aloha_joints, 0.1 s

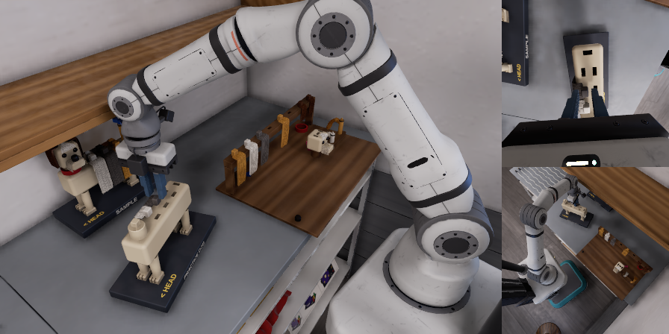R joints -31 31 88 0 62 93, 559 297 192, 0 0 -100, -88 -47 0, 22. Torso joints 484. Base. Camera -21 564 699, 58 -56 -60, -71 -71 -2
[-0.539, 0.536, 1.531, -0.006, 1.074, 1.625, 0.20, 0.484, 0.000, 0.000, 0.000]

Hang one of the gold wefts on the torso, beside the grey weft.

[-0.489, 0.509, 1.551, 0.009, 1.077, 1.581, 0.29, 0.484, 0.000, 0.000, 0.000]
